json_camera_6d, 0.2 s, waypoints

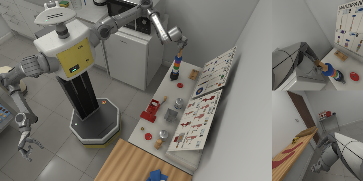R -608 380 1109, 74 67 12, -51 66 -55, 48, tips 11 7 134, 16 95 136, 7 47 80, -11 44 71. L 335 -306 1377, 1 58 82, -66 62 -43, 11, tips 15 -30 134, 17 -66 135, 7 -48 68, -11 -47 60. Base. Camera 2064, -1 -58 -81
{"right": {"position": [-0.608, 0.380, 1.109], "rotation": [0.447, -0.346, -0.825, -0.508, 0.660, -0.553], "gripper": 0.048, "thumb": [0.011, 0.007, 0.134], "index": [0.016, 0.095, 0.136], "middle": [0.007, 0.047, 0.080], "ring": [-0.011, 0.044, 0.071]}, "left": {"position": [0.335, -0.306, 1.377], "rotation": [0.754, 0.531, -0.386, -0.657, 0.619, -0.431], "gripper": 0.011, "thumb": [0.015, -0.030, 0.134], "index": [0.017, -0.066, 0.135], "middle": [0.007, -0.048, 0.068], "ring": [-0.011, -0.047, 0.060]}, "base": [0.000, 0.000, 0.000]}

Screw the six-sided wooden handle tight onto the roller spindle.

{"right": {"position": [-0.609, 0.380, 1.109], "rotation": [0.452, -0.348, -0.821, -0.503, 0.661, -0.557], "gripper": 0.049, "thumb": [0.011, 0.005, 0.134], "index": [0.017, 0.095, 0.136], "middle": [0.007, 0.047, 0.079], "ring": [-0.011, 0.044, 0.070]}, "left": {"position": [0.335, -0.303, 1.380], "rotation": [0.746, 0.538, -0.393, -0.666, 0.611, -0.428], "gripper": 0.000, "thumb": [0.021, -0.052, 0.127], "index": [0.021, -0.046, 0.128], "middle": [0.007, -0.048, 0.068], "ring": [-0.011, -0.047, 0.060]}, "base": [0.000, -0.001, 0.000]}
